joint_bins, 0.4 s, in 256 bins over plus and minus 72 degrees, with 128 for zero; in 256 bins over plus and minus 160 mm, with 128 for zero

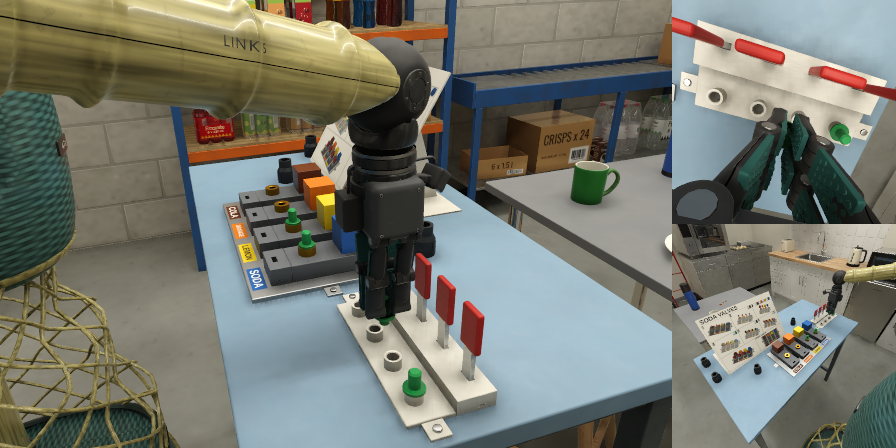R joints 155 70 16 111 -77 -75 24, 616 -541 88, 1 0 -100, 3 -100 0, 7. Torso joints 592. Base. Camera 445 -998 405, 23 88 -42, 96 -27 -4

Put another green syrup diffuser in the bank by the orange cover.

125 117 136 140 135 131 144 0 128 128 128 128
